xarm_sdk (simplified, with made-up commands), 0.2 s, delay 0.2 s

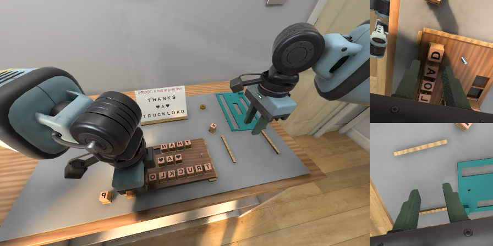R 486 -199 928, 0 0 -100, 98 19 0, 34. L 351 109 873, 0 1 -100, 98 19 0, 34. Base. Head 0 47. Camera 220 0 1223, 68 0 -73, 0 -100 0
right.set_servo_cartesian([485.6, -198.7, 928.4, 180.0, -0.1, 101.2])
right.set_gripper_position(265)
left.set_servo_cartesian([351.4, 108.7, 872.6, -179.8, -0.6, 101.1])
left.set_gripper_position(265)
base.move(0.0, 0.0, 0.0)
head.move(0.0, 47.0)

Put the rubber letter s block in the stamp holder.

right.set_servo_cartesian([485.5, -198.8, 928.5, 180.0, -0.2, 101.2])
left.set_servo_cartesian([370.4, 119.9, 942.4, -179.9, -0.6, 117.0])
head.move(-0.1, 47.0)
